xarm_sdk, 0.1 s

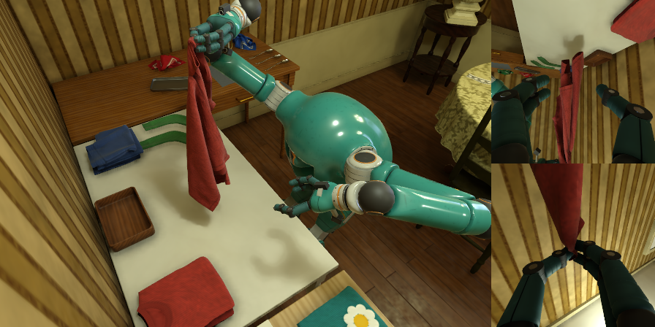R 490 -37 636, 87 49 -1, -49 87 -1, 0, tips 0 -8 146, 12 5 147, -12 5 148. L 397 233 302, 36 -76 -54, 91 42 2, 70, tips 0 44 146, 12 -43 147, -12 -43 147. Base. Camera 764 636 958, -36 -61 -71, -86 51 -1
right.set_servo_cartesian([490.2, -37.1, 635.6, -131.3, 89.5, -102.2])
right.set_gripper_position(0)
right.move_thumb(0.0, -7.5, 145.9)
right.move_index(11.5, 5.0, 146.8)
right.move_middle(-11.5, 5.3, 147.7)
left.set_servo_cartesian([397.4, 232.5, 301.7, 177.8, 57.0, 113.0])
left.set_gripper_position(474)
left.move_thumb(0.0, 44.3, 145.5)
left.move_index(11.5, -43.0, 146.6)
left.move_middle(-11.5, -43.1, 146.9)
base.move(0.0, 0.0, 0.0)

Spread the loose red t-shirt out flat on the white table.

right.set_servo_cartesian([490.2, -37.1, 635.5, -125.8, 89.5, -96.7])
right.move_thumb(0.0, 24.1, 125.6)
right.move_index(11.5, -18.5, 133.3)
right.move_middle(-11.5, -20.4, 133.0)
left.set_servo_cartesian([397.6, 232.5, 301.8, 177.8, 56.9, 112.8])
left.set_gripper_position(478)
left.move_thumb(0.0, 44.6, 145.4)
left.move_index(11.5, -42.3, 146.9)
left.move_middle(-11.5, -43.2, 146.8)
base.move(-0.1, -0.1, 0.0)
